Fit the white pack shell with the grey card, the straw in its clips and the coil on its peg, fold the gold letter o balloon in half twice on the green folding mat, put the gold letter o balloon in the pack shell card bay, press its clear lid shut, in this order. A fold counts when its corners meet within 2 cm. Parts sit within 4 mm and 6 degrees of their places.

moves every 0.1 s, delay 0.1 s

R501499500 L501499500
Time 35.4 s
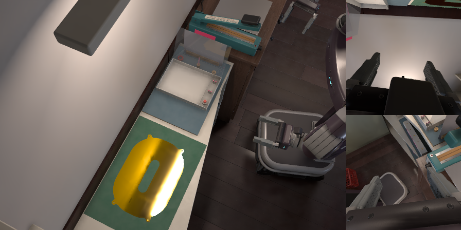C565 R632791493458573447424504565094e663681515 L583802375406507534465485408094e615737338

B501502499
B503507498
B506514495
B510521493
B514527490
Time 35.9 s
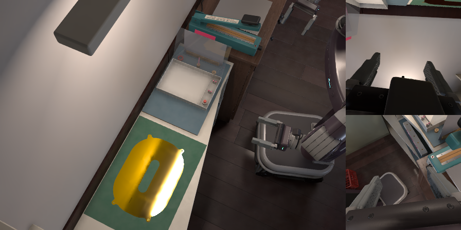C565 R631791489457573447425504566094e661681510 L579802372407507535464485408094e611737333

B516533488
R499500499 B519539486
B522545485
B524549483
B526553481
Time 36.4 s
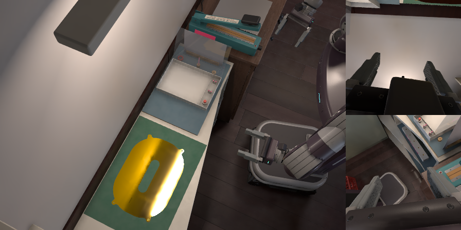C565 R620791471454573449429504570094e652681491 L562802357409507541459485410094e592737318

B528557480
B530560479
B531561478
B531562478
B531563478
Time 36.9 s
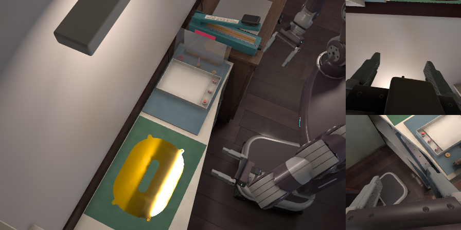C565 R602791447450573453435504576094e636681464 L535802338413507548452485414094e562737296

B531562478
B531562478
B530560478
B529557479
B527554481
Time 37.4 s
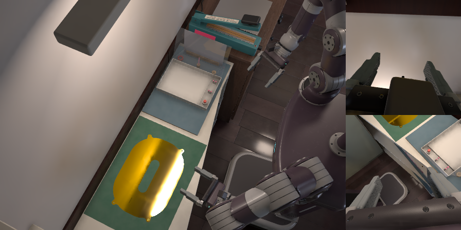C565 R582791423447574458441504581094e618681438 L507802320417507555445485418094e530737277

B525551482
B523546484
B520541486
B517536487
B514530489
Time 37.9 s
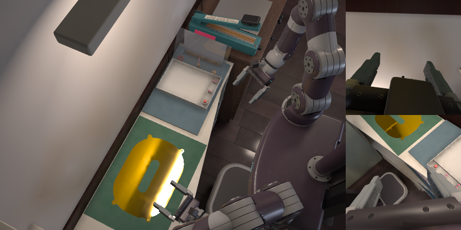C565 R567791407445574461446504584094e603681420 L485802309420507560440485422094e506737264

B511523492
B508516495
B505510497
hold
hold
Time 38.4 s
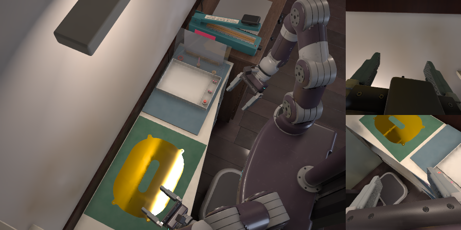C565 R562791402444574462448504585094e598681415 L478802306421507562438485423094e498737261

R503500503503496499460 L504498507496502502460
R504500506506492498460 L505497514491504503460
R506499511510485497460 L507497524483507505468
R509500516515480496476 L510496532477510508500
R510500518517477495500 L512495537475511510500
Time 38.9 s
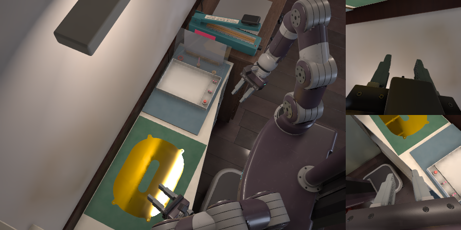C565 R564791407455581464431494572030e596678411 L481801316427516566433463436050e496730272

R511499519517476495500 L513495538474512512500
R510499520517476495500 L512494536475513514500
R510499521518475494500 L512494535476513515500
R510498521518475494500 L511494533478513516500
R510498521517475494500 L510494533478513517500
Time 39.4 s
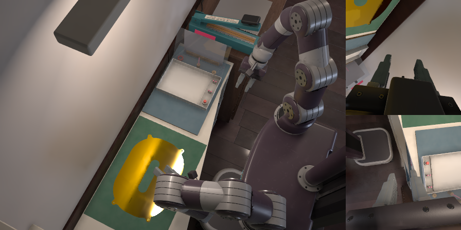C565 R569791419478595478406485529030e594673405 L487798337436531571439424478050e500717301

R510498522517475493500 L510494533479513519500
R510498522517475494500 L511494533479513520500
R509497523517475494500 L510494533480512521500
R509496526518477495500 L509494532481511521500
R510494536522487499500 L509494533482511522500
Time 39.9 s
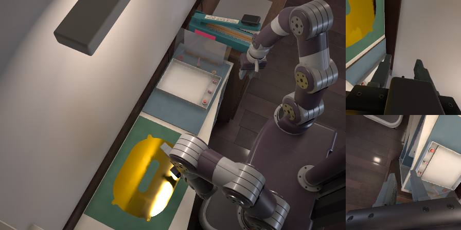C565 R574790433493600504402494479030e593671401 L492795356440536571472407524050e514709324

R512493546525497503500 L509493533482510522500
R511493541521502505500 L508494526486507518500
R508494532517505505500 L506495520489505515500
R508494527515506505500 L505496517491504513500
R507494526515506506500 L504496517491503512500
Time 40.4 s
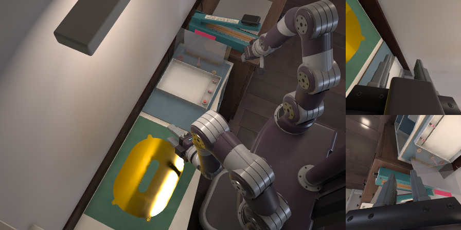C565 R577787454486591539402494479030e597672402 L495793371437534570508414550050e527706337

R506495524515504506500 L505496519490503513500
R506495524516503505500 L506495521490503514500
R505495524516501504500 L506495522489502515500
R503494522516492504500 L505495528486501518500
R499494517516481503500 L507494535483500522500
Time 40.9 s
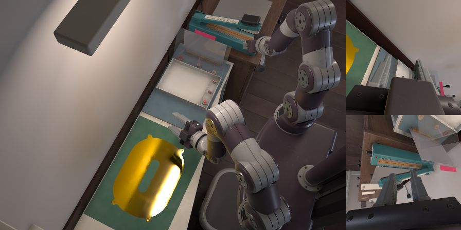C565 R579784468476574563404491474030e599676408 L498791384431530565533433566050e539705345

R496496511514475504500 L509493539480498522500
R495496508513473505500 L509493542478494521500
R494496505512472506500 L508494545476490516500
R493496502511472507500 L509496545475487510500
R493496499510472508500 L510500543475488499500
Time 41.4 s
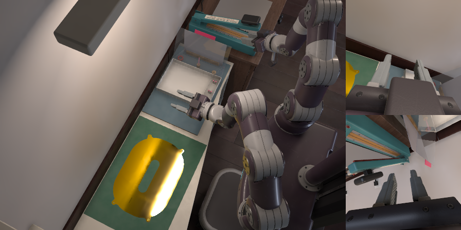C565 R575782473439555557430496429030e610684419 L501788409414529542537480591050e557709356

R494497498510474508500 L510505540476489488500
R497498497508480506500e512527492 L509508534479495480500e503506507
R498499497505487503500 L508510528483501475500e491505505
R499498495502493501500 L506510520487507473500
L505509516491511474500
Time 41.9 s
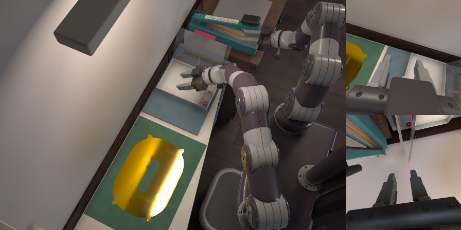C565 R573781472419543539457500410030e616693421 L506792427430569521531503595050e556713360

L504507512495510480500
L502504506498507487500
L500502501499504493500
hold
hold
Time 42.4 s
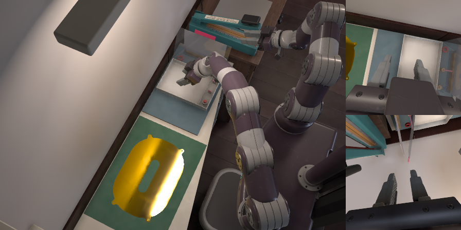C565 R573781472419543539457500410030e617693421 L507794432449583524543500590050e551713359

L500499498
hold
hold
R500498498 L500499497
R500498497 L500498496
R500498497
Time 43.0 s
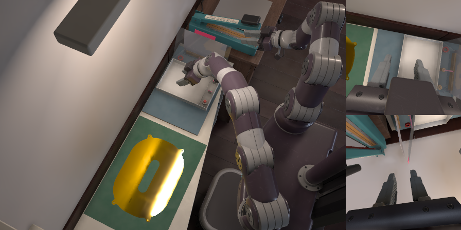C565 R573781472419543539457500410030e617693421 L507794431449583524542500591050e551713359

hold
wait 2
R501501499 L500501498
R500505499e500509500 L500506498e500508500
R500512498e500516499 L501513498e500515500
R500518498e501521500 L501518498e500520500
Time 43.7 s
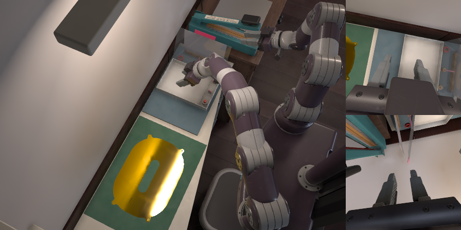C565 R573783472419543539457500410030e616696420 L507797431449583524542500591050e551716359

R501523499e501525502 L500522499e500524501
R501525499e501527503 L500525499e500526502
R500523499e501525503 L501524499e500525501
R500520499e500522501 L501520499e500523501
R500519498e500522500 L500519498e500522500
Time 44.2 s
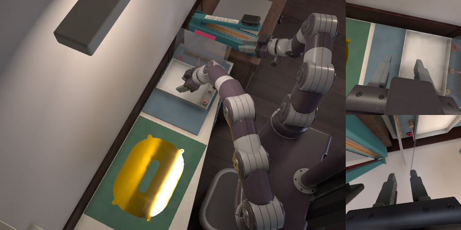C565 R573796472419543539457500410030e617709421 L507810431449583524543500590050e551729359

R501520498e501523501 L500520498e500522500
R501520498e501523501 L500520498e500523501
R500521499e501523501 L501521499e500523501
R500520499e500522501 L501520499e500523501
R500519499e501521501 L500519499e500522500
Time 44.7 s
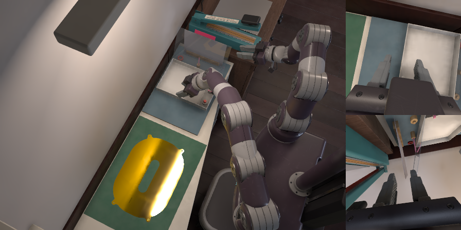C565 R573808472419543539457500410030e617721421 L507822431449583524542500591050e551741359

R501520499e501522500 L500520498e500522500
R501518498e500522499 L501519498e500521500
R500512498e500517497 L501513499e500518499
R500506499e500510499 L500506499
hold
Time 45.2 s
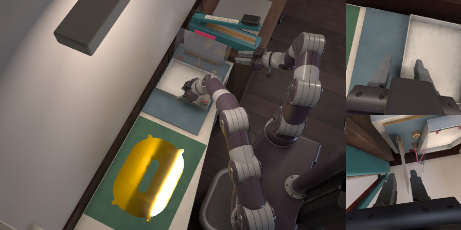C565 R573818472419543539457500410030e616730420 L507832431449583524543500591050e551750359

hold
hold
L501500499
hold
R498500499 L500502498
R495502501 L499506497
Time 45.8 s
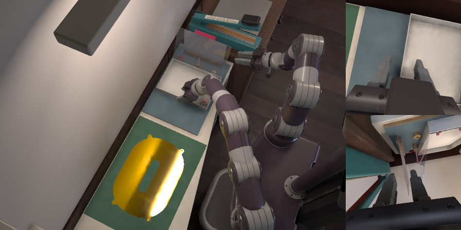C565 R573818472419543539457500410030e616730420 L507832431449583524543500591050e551750359

R490504505 L498513495
R483507508 L497520492
R479509510501500501500 L496519490
R478510511 L494511487
R478510510 L493504484
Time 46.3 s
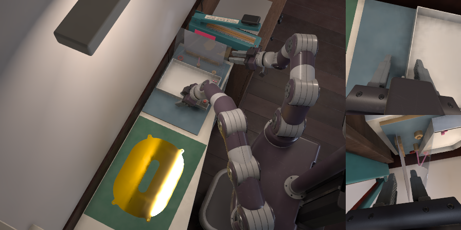C565 R564822477418542539457500410030e610735425 L505840427449583524543500590050e549752359

R478509510500500500500 L493500482
R482507508 L493499482
R488504505 L493499483
R494502503 L493496484
L494492487
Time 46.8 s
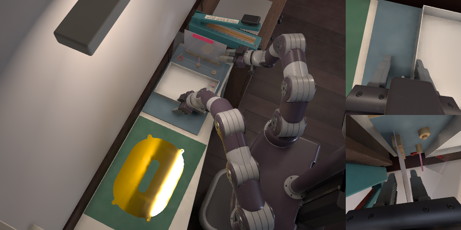C565 R555826481418542539457500410030e605740429 L501841419449583524543500590050e546746356

L497484492
L500475498
L502474501
L502481502
L501489501
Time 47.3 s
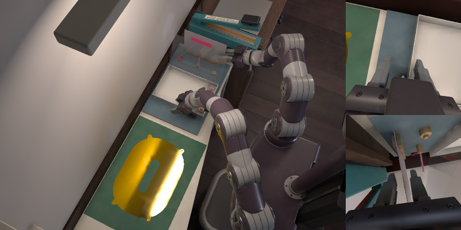C565 R555827482418542539457500410030e605740429 L500831417449583524543500590050e547739352

hold
hold
hold
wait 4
R500499498500500500470
hold
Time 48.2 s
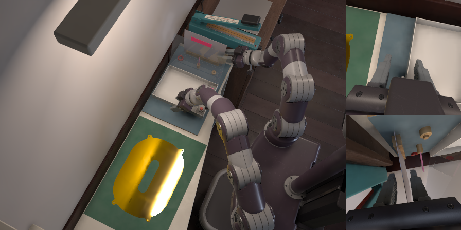C565 R554827481418542539457500410024e605740429 L500829417449583524543500590050e547739352

R501498499
hold
R501495499 L498498495499500501500
R500490499 L494497487498499503500
R501480499501500500500 L487495475497498506500
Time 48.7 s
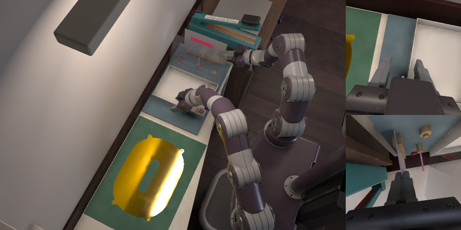C565 R555825482418542539457500410004e605738428 L499829415448582522542502591050e546738352

R502467499502501499500 L479493461495497509500
R507458500505502497500 L474492452494497511500
R513453502509503493500 L472492447494497512500
R511452500514502491500 L472491446495498512500
R501453493518498490500 L473492447496499512500
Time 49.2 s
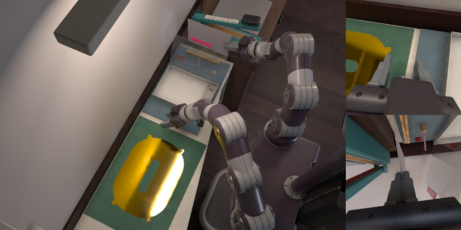C565 R559803482424543548454516413004e606722413 L486825390432572512536519591050e543730344

R491454488521494489500 L473493447498499511500
R485456484521491489500 L473494448501499509500
R482456482522489490500e497480466 L473495448503499507500
R482455481522489490500e498479470 L474496448506499506500
R481459480521489489500 L475497449509498504500
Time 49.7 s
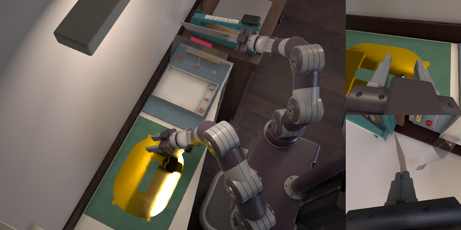C565 R551778474424538553475558423004e604709393 L471823361421560513532521592050e533725333

R480465479519489489500e499481475 L476498450513498501500e478499464
R478473476516490488500e499483477 L476499450517497499500e478501456
R475485473513491487500e500489477 L477500450521496498500
R473497471509493486500e499492482 L478501452525496496500
R471510468504495485500e497492489 L479503453528497494500e482503473
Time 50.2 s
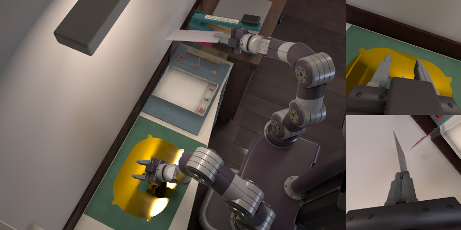C565 R538768460425542552504580440004e604702379 L458823333421555528526488596050e518725310

R471519468502496485500e495495495 L480504456530498492500e472513445
R473526470501497485500e492502499 L482505458532500491500
R478528475502499486500e490505502 L486505463530502491500
R485526481504499488500e487505504 L489505471525505492500
R489526484504499490500e485505507 L492505475522507492500
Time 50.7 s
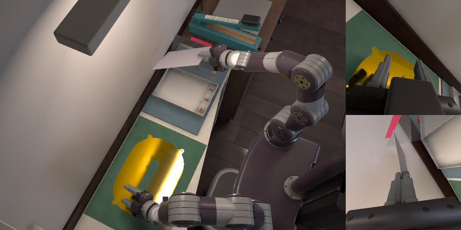C565 R525781445437558552528579445004e599702379 L449826312430544556520437575050e506735281

R491529488506500491500e479505510 L493506476521511491500
R493535490510501489500 L494509475520517489500
R496536492512502488500 L497513475514524487500
R497535493512502489500 L501515477505528487500
R498528495509501492500 L504516481496527487500
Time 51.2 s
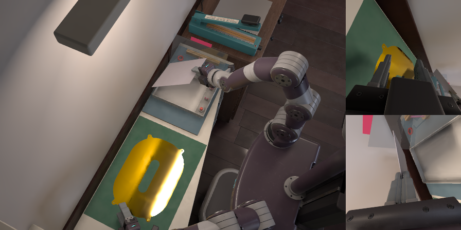C565 R520800439451560564543580459004e582707385 L446833298465536586524414546050e498753260

R500518498506500495500 L506517485489524488500
R502509499503500498500 L506513488488519490500
L504508493491513494500
L502503498495507497500
hold
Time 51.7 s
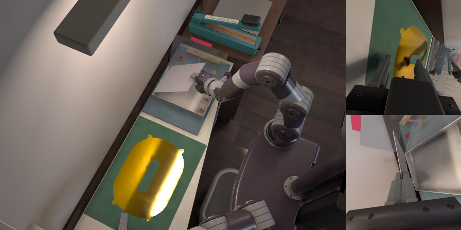C565 R520805438454558567547580463004e576710386 L447839291499553585524418552050e494761259

hold
hold
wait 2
R501500501
R502500502 L502498503
hold
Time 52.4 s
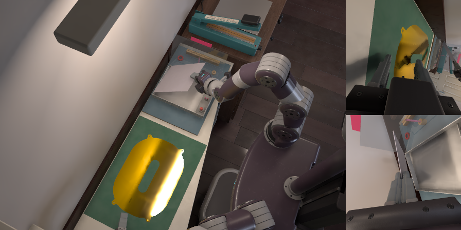C565 R520805439454558567547580463004e576710386 L448839292499553585524418552050e494761259

hold
hold
R501501500500501500500 L501499500
R501503500
R502505499500501500500
R503507499500502501500
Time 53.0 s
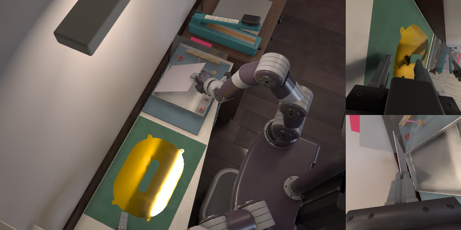C565 R520807439455558567547580462004e575711387 L448839292499553585524418552050e494761260

R503509500500502501500
R503510501
R502509502
R500509503501499499500
R498508502503498498500
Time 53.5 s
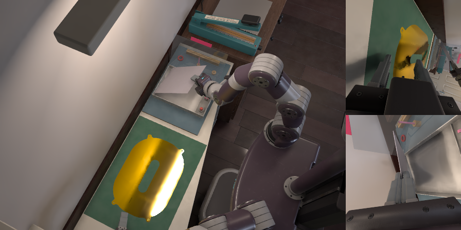C565 R521812439456558568546580462004e570715389 L448839292499553585524418552050e494761260

R497508501504496498500
R497508501505495498500
R497507502505496498500
R498505502503497499500
R499502501502498500500
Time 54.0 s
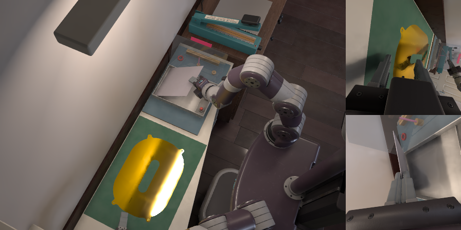C565 R519816440453554570551581472004e565720391 L448839292499553585524418552050e494761260

hold
R501500500
hold
hold
R500499501499500496532
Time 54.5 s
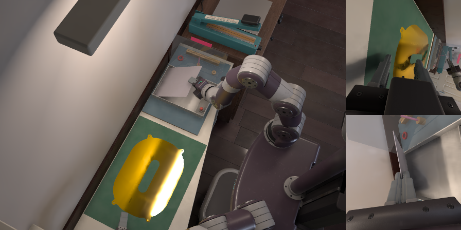C565 R518817440452553570552581473004e565720391 L448839292499553585524418552050e494761260

R500499500497499493500
R502504499495498490500
R505510497494498487500
R508515495494499487500
R510519495494500488500
